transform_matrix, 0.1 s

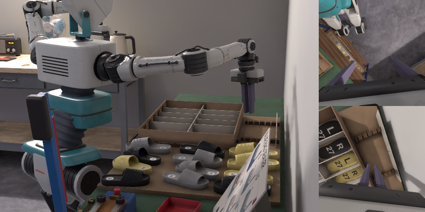R 449 -576 113, 2 -9 -100, -6 -99 9, 15. L 393 272 250, 0 0 -100, 0 100 0, 128. Base. Camera -1180 -1549 626, 72 65 -26, 66 -75 -1
right matrix: 0.998 -0.058 0.022 0.449 -0.055 -0.994 -0.090 -0.576 0.027 0.088 -0.996 0.113; gripper: 0.015
left matrix: -1.000 -0.001 0.002 0.393 -0.001 1.000 0.000 0.272 -0.002 0.000 -1.000 0.250; gripper: 0.128
base: 0.000 0.000 0.000

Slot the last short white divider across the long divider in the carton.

right matrix: 0.965 0.237 0.111 0.492 0.249 -0.963 -0.101 -0.616 0.083 0.125 -0.989 0.112
left matrix: -1.000 -0.001 0.001 0.393 -0.001 1.000 0.000 0.272 -0.001 0.000 -1.000 0.250
